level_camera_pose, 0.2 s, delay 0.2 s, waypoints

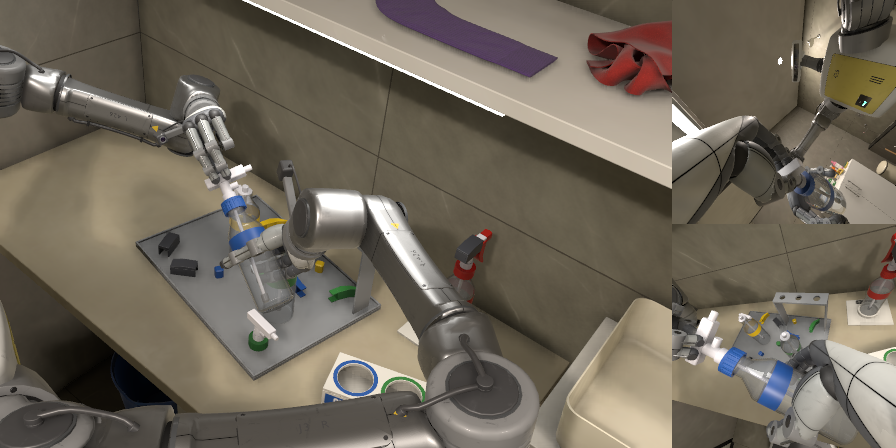R -66 725 790, -80 60 11, 52 58 62, 60, tips 12 12 134, 25 89 135, 6 89 135, -11 90 131. L -115 647 896, 49 43 -75, 12 82 55, 10, tips 16 -38 134, 26 -64 135, 7 -64 135, -11 -47 60. Base. Camera 976, 6 63 78, 99 -10 0
R483681448420560511552558562060t500500500i500500500m500500500r500500500 L471662474549543425512582555010t500500500i500500500m500500500r500500500 B500500500

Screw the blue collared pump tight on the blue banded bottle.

R483681448420560511552558562061t500501500i500501500 L471662474551540423451586513000t494470487i497518493m499514493r500501500
